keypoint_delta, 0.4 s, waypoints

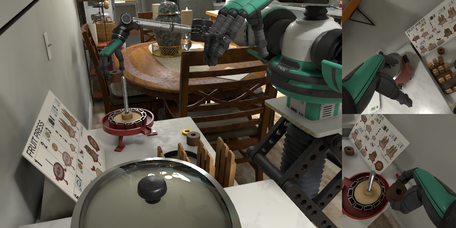R -239 337 1141, 11 98 -13, -75 0 -66, 45, tips 15 17 124, 25 77 125, 6 78 125, -10 43 56, -22 42 51. L 123 136 563, 0 100 0, 96 0 28, 96, tips 15 12 123, 21 -106 124, 4 -106 125, -13 -107 122, -28 -104 102. Base. Camera 591, -1 42 91, 100 3 0

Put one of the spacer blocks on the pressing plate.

R495503501491499491513501510t502525494i498486497m500488497r500500500l500500500 L495501501501500501501501501 B491512473
